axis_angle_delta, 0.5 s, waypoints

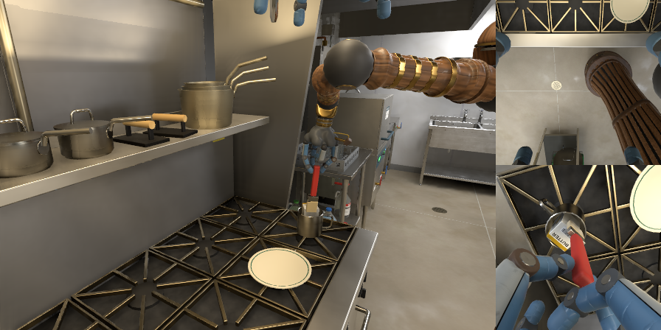R 392 -653 1251, 5 -8 -99, 97 -24 7, 20, tips 0 -20 179, -25 0 125, 0 20 181, -80 0 179. L 669 -121 1731, 0 0 -100, 0 -100 0, 195, tips 0 110 179, 110 0 179, 0 -110 179, -110 0 179. Camera 917 374 1629, -22 -93 -31, -97 23 0

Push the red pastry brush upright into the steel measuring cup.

right position: -0.2 -0.6 -5.6; rotation: -0.97 -0.20 -0.11 0.1; gripper: 0.5; thumb: 0.0 0.4 -0.2; index: 0.0 0.0 0.0; middle: 0.0 -0.6 -0.2; ring: 0.0 0.0 0.0
left position: 0.0 0.0 0.0; rotation: -0.82 -0.56 -0.06 0.1
